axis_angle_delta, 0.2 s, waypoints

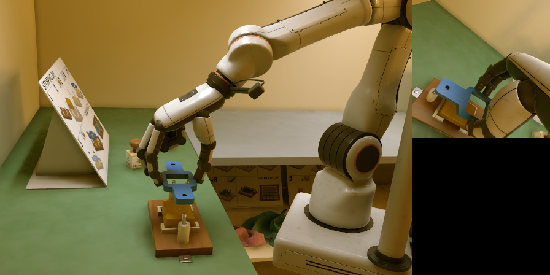R 380 302 119, 2 -1 -100, 84 54 1, 62, tips 21 22 177, 34 105 178, 9 105 178, -15 61 79, -31 60 72. Base. Camera 39 1063 467, 33 -89 -30, -93 -37 7

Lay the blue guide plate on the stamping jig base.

position: -0.8 1.0 -0.9; rotation: 0.64 0.75 0.16 0.7; gripper: 4.7; thumb: 0.2 2.7 -0.4; index: -0.1 -1.2 -0.2; middle: -0.1 -1.3 -0.3; ring: 0.0 0.1 0.0; little: 0.1 0.0 0.0
base: 0.0 0.0 0.0
